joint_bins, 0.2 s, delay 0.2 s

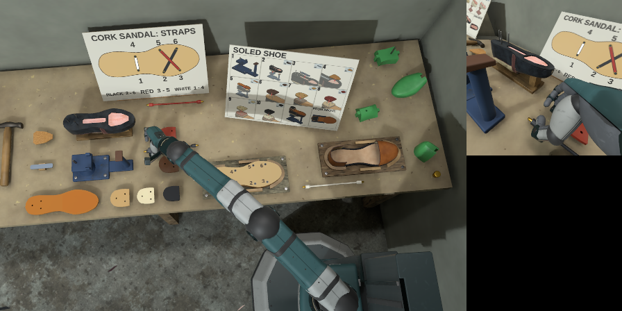R joints 46 59 52 24 39, 642 -560 33, 43 10 -90, 23 -97 1, 12, tips 17 28 106, 18 66 108, 6 44 74. Torso joints 481. Base. Camera 369 -84 1482, -2 -28 -96, -100 6 0

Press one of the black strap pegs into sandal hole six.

128 130 130 124 128 33 128 128 128 128 128 128 128 128 128 128 128 128 128
